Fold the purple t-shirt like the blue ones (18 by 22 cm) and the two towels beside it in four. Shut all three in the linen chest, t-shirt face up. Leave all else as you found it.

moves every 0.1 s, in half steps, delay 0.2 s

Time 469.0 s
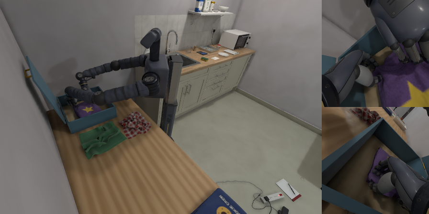C539 R364710527502600497564496423028t515525624i521569625m504568625r487568622l473570610e411648581 L339710505502600498564497423029t515475624i521431625m504431625r487433622l472430609e419645448

R494496508504500505500t501516496i500493498m500496499 L494494508504500505500
R495492507t500501500i500500501m500500501 L497490505503500503500
R500488503504500502500t500502500i500499500m500499500r500498500l500498500 L498486504503500503500
R500486500t500502500i500498500m500498500r500498500l500498500 L498486501
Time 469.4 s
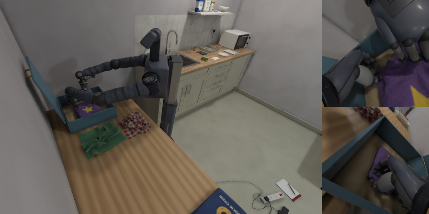C539 R362709529499600501564502423013t516537622i521564624m504565625r487564622l473566609e410645583 L337708507498600502564503423027t515474624i521432625m504433625r487432622l472430609e419646447

R500486500500500500500t500503499i500497499r500498500l500498500 L500486500
R500486500t499491502i500502501m500502501r500505500l500505500 L500486500
R500486500i500504501 L500486500
R500486500 L500488500
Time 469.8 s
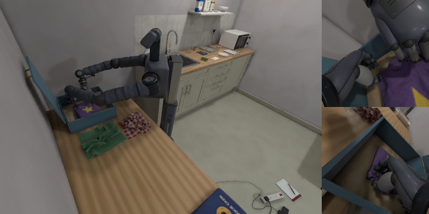C539 R362706529498600502564503423011t516537622i521563624m504564625r487562622l473564609e410644584 L337706507497600503564504423027t515474624i521432625m504433625r487432622l472430609e419645446

R500488500m500501500 L500490500
R500492500 L500492500
R501494502 L500494500
L500496500
